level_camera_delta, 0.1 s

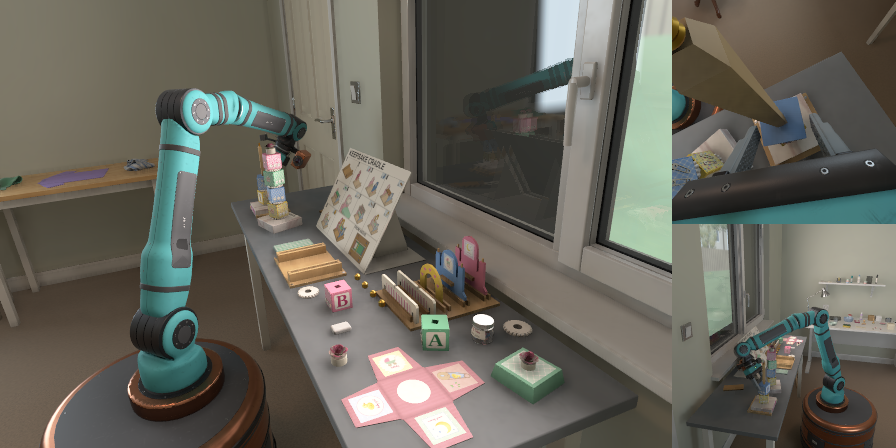R -306 415 1684, -56 83 -6, -10 0 99, 69. Base. Camera 553, -3 35 94, 100 7 0

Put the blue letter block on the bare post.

R500500500500500500507 B500500500
